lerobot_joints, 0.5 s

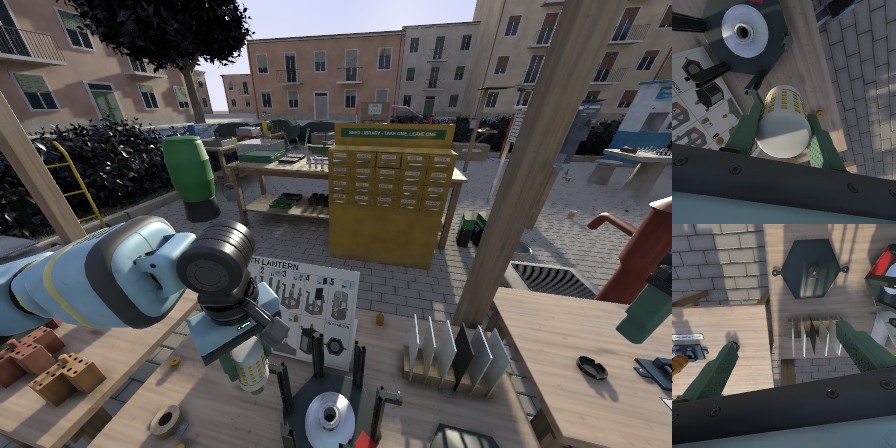R joints 137 77 -89 118 -68 114 -135, 335 -395 1205, 0 -1 -100, 0 100 -1, 110. L joints 104 41 -79 124 95 -99 128, 367 154 1064, 0 1 -100, -70 71 0, 47. Torso joints 483. Base. Camera 149 3 1434, 88 3 -47, 4 -100 0
{"right_j1.pos": 136.6, "right_j2.pos": 77.2, "right_j3.pos": -88.8, "right_j4.pos": 117.6, "right_j5.pos": -68.4, "right_j6.pos": 114.2, "right_j7.pos": -134.9, "right_grip.pos": 100, "left_j1.pos": 104.3, "left_j2.pos": 41.4, "left_j3.pos": -79.2, "left_j4.pos": 124.4, "left_j5.pos": 94.6, "left_j6.pos": -99.3, "left_j7.pos": 128.0, "left_grip.pos": 43, "t1.pos": 482.8, "forward.pos": 0.0, "left.pos": 0.0, "turn_left.pos": 0.0}

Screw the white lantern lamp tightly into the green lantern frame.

{"right_j1.pos": 136.6, "right_j2.pos": 77.1, "right_j3.pos": -88.8, "right_j4.pos": 117.7, "right_j5.pos": -68.3, "right_j6.pos": 114.2, "right_j7.pos": -134.8, "right_grip.pos": 100, "left_j1.pos": 103.9, "left_j2.pos": 19.6, "left_j3.pos": -83.5, "left_j4.pos": 106.4, "left_j5.pos": 90.0, "left_j6.pos": -96.3, "left_j7.pos": 159.7, "left_grip.pos": 40, "t1.pos": 482.5, "forward.pos": 0.0, "left.pos": 0.0, "turn_left.pos": 0.0}
